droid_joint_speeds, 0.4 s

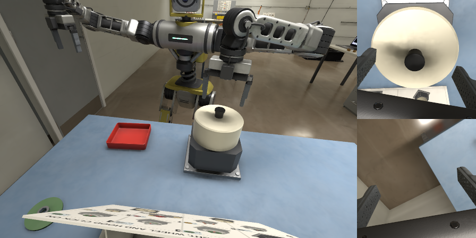R joints 130 80 -102 103 -77 115 -151, 349 -421 332, 0 0 -100, 7 100 0, 110. L joints 105 63 -89 116 102 -100 54, 381 260 255, 0 0 -100, 0 100 0, 109. Torso joints 397. Base. Camera 870 303 498, -76 -30 -57, -38 92 2

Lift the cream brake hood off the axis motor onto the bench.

[0.00, 0.00, 0.00, 0.00, 0.00, 0.00, 0.00, 0.00, -0.24, -0.01, -0.10, -0.01, -0.23, 0.22, -0.04, 0.50, 0.000, 0.000, 0.000, 0.000]
